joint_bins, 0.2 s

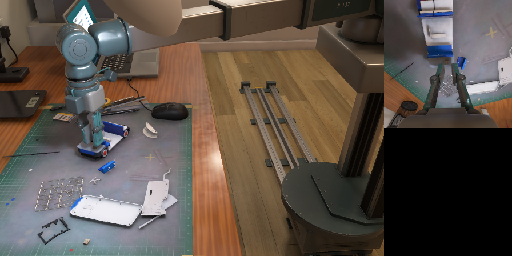R joints -25 90 212 212 0 -90 -38, 849 373 69, 0 0 -100, -89 46 0, 17. Torso joints 553. Camera 655 1093 552, -5 -84 -54, -100 6 0

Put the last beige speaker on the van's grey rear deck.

120 129 133 133 128 127 132 71 128
